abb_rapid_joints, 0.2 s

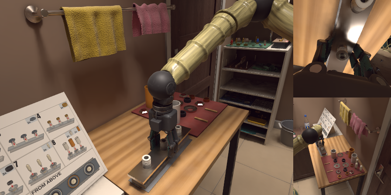R joints 124 13 55 99 -58 -63 -17, 700 81 881, 0 -1 -100, -100 8 0, 59. Torso joints 499. Camera 444 556 1315, 50 -76 -41, -85 -53 -6
MoveAbsJ [123.9,13.0,55.0,99.4,-57.8,-63.1,-17.5], vmax, fine, tool0;
g_MoveTo 58.7;
Set_torso [498.5];

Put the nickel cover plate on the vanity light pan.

MoveAbsJ [123.7,12.9,54.7,99.6,-58.0,-62.6,-17.3], vmax, fine, tool0;
g_MoveTo 45.5;
